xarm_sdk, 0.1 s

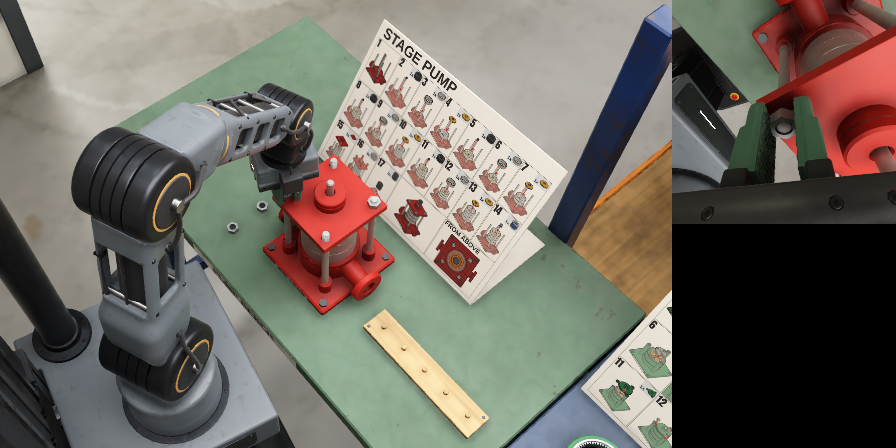R 340 186 199, 0 1 -100, 99 -16 0, 18. Base. Camera 45 -479 1254, 27 46 -85, 88 -48 2
arm.set_servo_cartesian([339.9, 186.1, 199.4, 179.9, -0.6, 80.6])
arm.set_gripper_position(163)
base.move(0.0, 0.0, 0.0)

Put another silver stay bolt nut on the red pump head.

arm.set_servo_cartesian([340.8, 185.6, 197.5, 179.9, -0.7, 53.6])
arm.set_gripper_position(0)
base.move(-0.1, 0.0, 0.0)
